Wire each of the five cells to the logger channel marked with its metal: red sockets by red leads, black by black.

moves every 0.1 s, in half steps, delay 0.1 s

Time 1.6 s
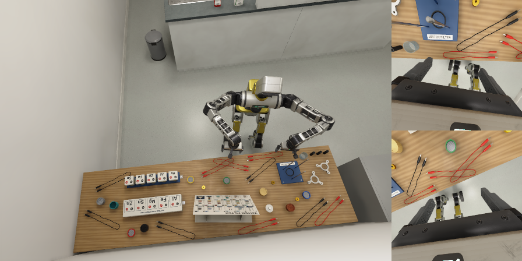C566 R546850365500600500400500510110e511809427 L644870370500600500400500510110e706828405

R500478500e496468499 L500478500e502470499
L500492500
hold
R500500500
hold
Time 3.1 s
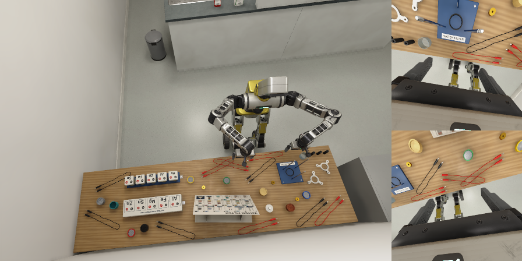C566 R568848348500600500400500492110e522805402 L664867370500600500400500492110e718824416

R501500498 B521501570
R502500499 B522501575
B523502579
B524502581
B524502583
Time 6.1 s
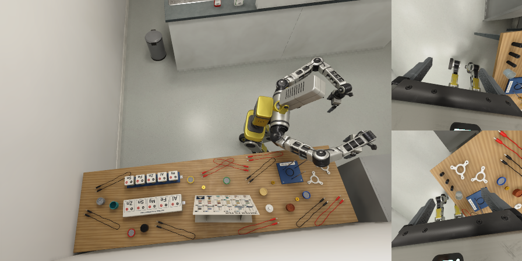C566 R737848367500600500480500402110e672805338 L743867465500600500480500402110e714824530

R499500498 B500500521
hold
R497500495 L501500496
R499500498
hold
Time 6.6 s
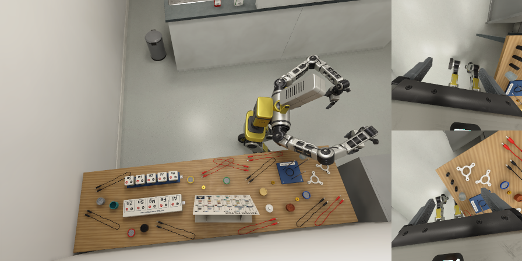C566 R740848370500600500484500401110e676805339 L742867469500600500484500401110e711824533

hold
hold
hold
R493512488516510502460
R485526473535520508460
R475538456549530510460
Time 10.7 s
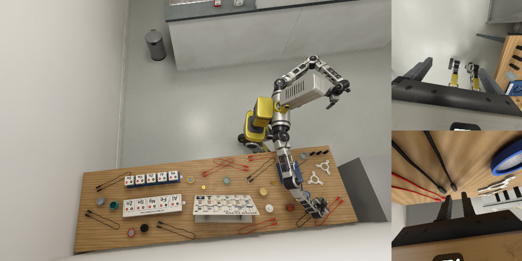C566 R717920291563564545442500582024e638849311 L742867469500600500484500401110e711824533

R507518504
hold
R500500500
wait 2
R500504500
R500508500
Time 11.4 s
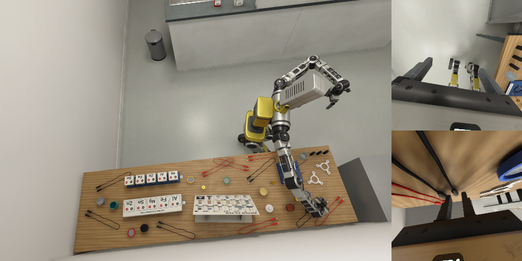C566 R718923292563564545442500582024e640851311 L742867469500600500484500401110e711824533

R500510500
R500510500
R500508500
R500508500
R500510500
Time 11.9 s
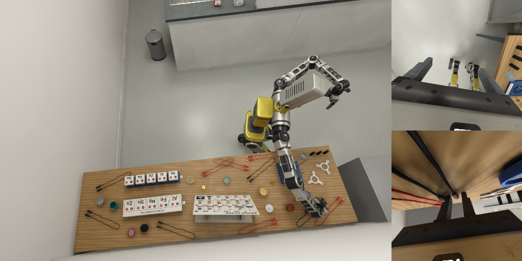C566 R718925292563564545442500582024e641852311 L742867469500600500484500401110e711824533

R500500500
hold
hold
hold
hold
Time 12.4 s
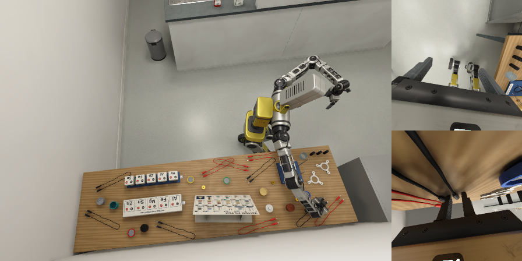C566 R718925291563564545442500582024e641852311 L742867469500600500484500401110e711824533

hold
R502500499
R502500499499500502477
hold
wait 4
R500472500 L500500500500500500480
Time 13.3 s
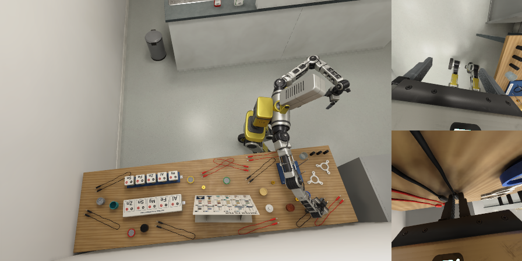C566 R718925291562565544442500582011e642852311 L742867469500600500484500401110e711824533

R502440501
R504412499497496497500
R512400503493492494500
R527392508487486488500
R540384511479480479500
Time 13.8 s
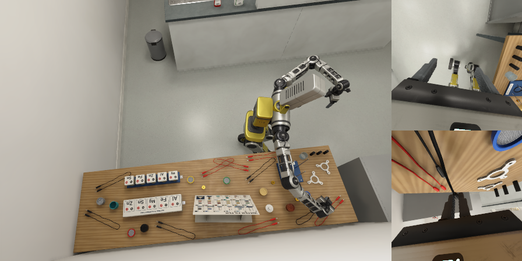C566 R721903292563564544438507578011e633846310 L742867469500600500484500401090e711824533

R551376517472474473500
R555370518469470468500
R553364517468470468500
R547362517466472467500e524470503
R537358517465474469500
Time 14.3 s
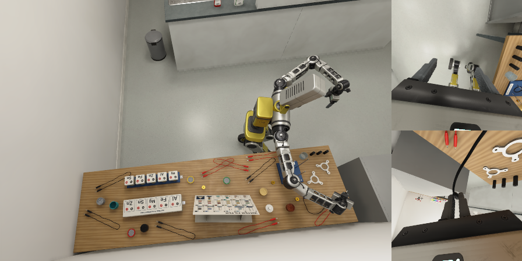C566 R734868296568559543428545553011e636840311 L742867469500600500484500401090e711824533

R527356516463478469500
R517358515463480469500
R508356515461482468500
R498354514461484470500
R490354514461488470500e507460506
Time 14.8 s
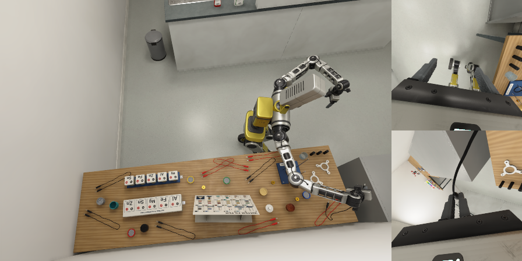C566 R738830300577553536438576518011e639832312 L742867469500600500484500401090e711824533

R478356512463490471500e498460508
R469356514463492471500e495460509
R465360519463494471500e497462510
R467362528463494469500e499460510
R478368550466488472500e506456516
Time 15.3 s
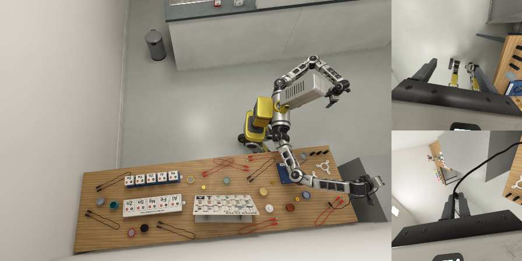C566 R730792305587542525461591484011e639821314 L742867469500600500484500401090e711824533

R489376574470484473500e513450520
R509396600475480476500
R523416619481476480500
R526430630484474483500
R520436635485472485500
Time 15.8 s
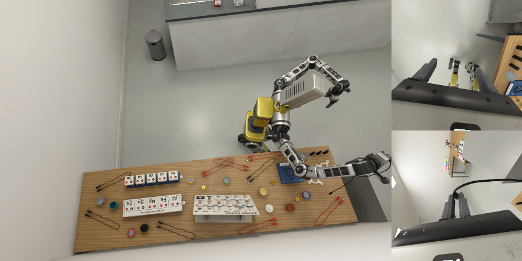C566 R733765332589530534485590459011e645809320 L742867469500600500484500401090e711824533

R513442637488472484500
R508446641488470484500e529464531
R501452644490468485500e526464532
R495456644490468485500
R487462642492468485500
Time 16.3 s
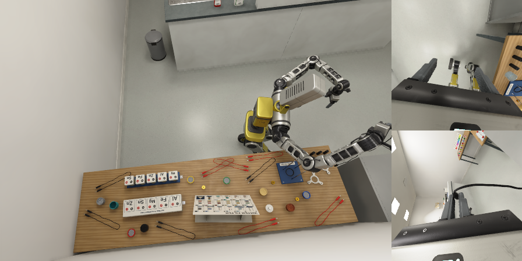C566 R734752369580523555510585449011e653800329 L742867469500600500484500401090e711824533

R483466634491470487500
R484474608494476490500
R488482578496482493500
R493492540
R497496512501496498500
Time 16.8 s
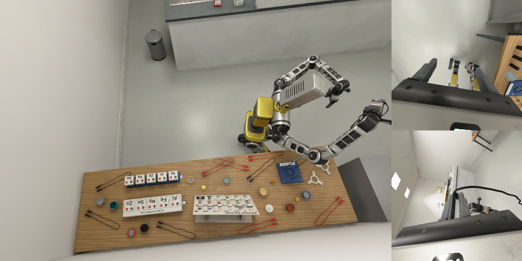C566 R731746395570521568526581448011e660795336 L742867469500600500484500401090e711824533

hold
hold
hold
hold
hold
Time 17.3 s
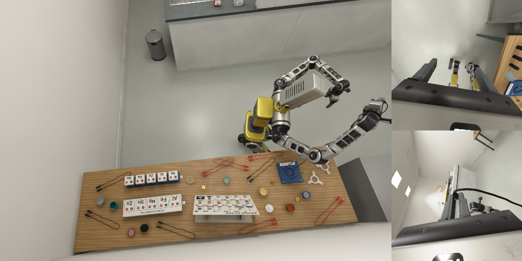C566 R731745395570520568527581448011e660795336 L742867469500600500484500401090e711824533

hold
B499500500
B495500500
B489500501
B481500502
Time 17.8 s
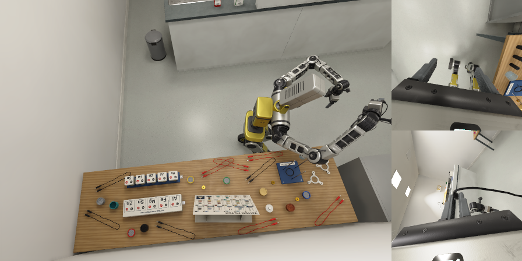C566 R729746395570520569527581448011e658795336 L740867469500600500484500401090e709824533

B474500503
B468500503
B462500504
B456500504
B450500505
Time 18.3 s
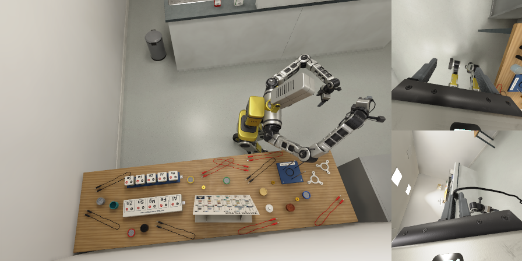C566 R712746399569520569528581449011e641795340 L722867473500600500485500401090e690824537

B445500505
B441499506
B437499506
B434499506
B431500506
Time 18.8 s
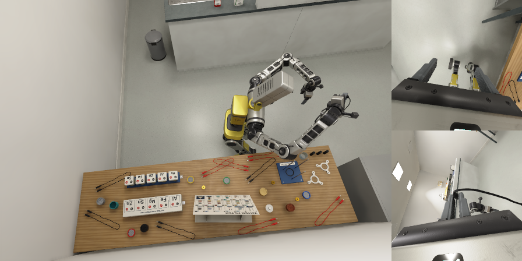C566 R681746405568520571529581449011e612795345 L690867480500600500487500401090e656824543

B429500507
B427500508
B426499508
B425499507
B426500507
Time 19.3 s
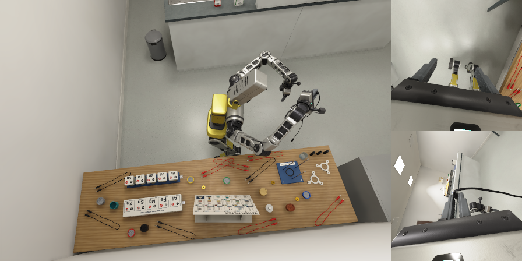C566 R644745413566520573530581450011e576795350 L650867488500600500490500401090e615824550

B427500507
B429500507
B431499506
B434499506
B437500506
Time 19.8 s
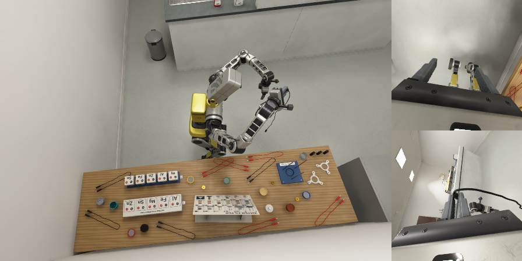C566 R607745419564520574532581451011e541795355 L612867494500600500492500400090e575824555

B441500506
B446500505
B451500505
R502502499 B456500504
B462500504
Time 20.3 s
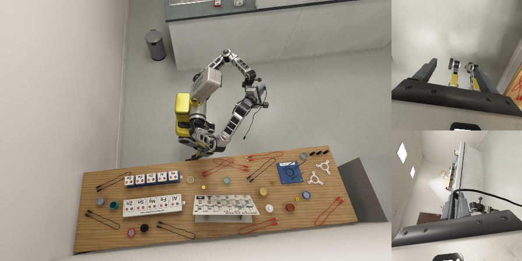C566 R580745423563520575532581451011e515795357 L583867498500600500494500400090e545824558

B469500503
B475500503
B482499502
B489500501
hold
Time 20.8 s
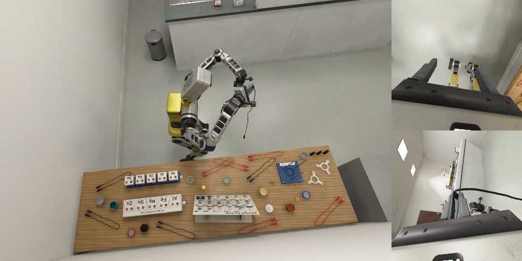C566 R568745424562520576533581452011e504795358 L570867499500600500495500400090e532824560

B499500496
B500500490
B500500482
B500500474
B500500467
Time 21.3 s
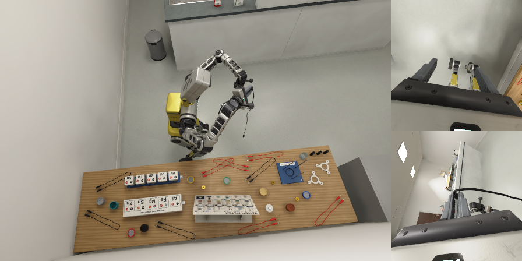C566 R566746420565520573530581450011e499795356 L572867494500600500490500400090e537824556

R499500498 L501500498 B500500460
B500500453
L501500498 B499500447
B499500441
B500500436
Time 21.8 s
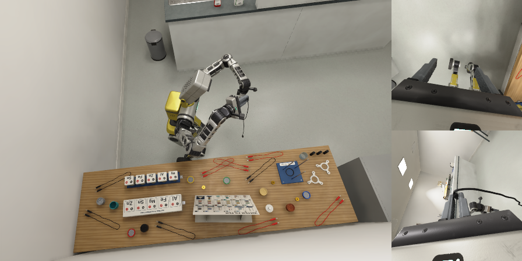C566 R557746401577520560521581446011e480795351 L577867474500600500473500404090e553824541

B500500431
R501500498 L501500498 B500500426
B500500422
B500500420
B500500418
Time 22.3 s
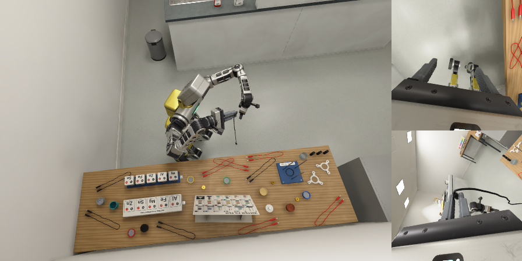C566 R537746377591520537505581442011e449795350 L576867441500600500447500415090e571824512

R500500500 B500500416
B500500414
B500500414
B500500414
B500500416
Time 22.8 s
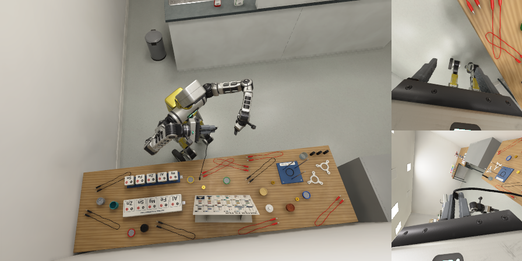C566 R508746357598520507487581443011e416796359 L564867406500600500424500435090e582824475

B500500417
B500500420
B500500423
B500500426
B500500430
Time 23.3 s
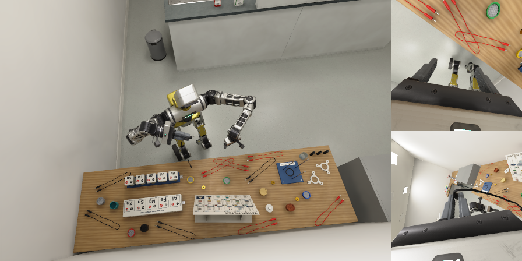C566 R476746348595520478471581449011e388795377 L544867379500600500408500460090e581824439

B500500435
B500500441
R502500501 B500500447
B500500453
L502500501 B500500460
